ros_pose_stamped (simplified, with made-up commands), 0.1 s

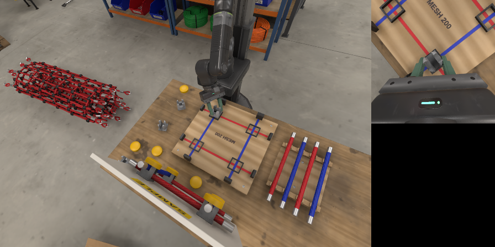R 417 150 55, 25 39 -89, 84 -55 0, 43. Base. Camera 887 381 817, -37 -37 -85, -54 83 -12
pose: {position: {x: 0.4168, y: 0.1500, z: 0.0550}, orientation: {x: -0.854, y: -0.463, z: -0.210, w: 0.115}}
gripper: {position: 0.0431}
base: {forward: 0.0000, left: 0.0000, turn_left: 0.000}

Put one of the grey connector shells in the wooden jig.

pose: {position: {x: 0.4172, y: 0.1493, z: 0.0546}, orientation: {x: -0.854, y: -0.462, z: -0.210, w: 0.115}}
gripper: {position: 0.0258}
base: {forward: 0.0000, left: -0.0001, turn_left: 0.000}
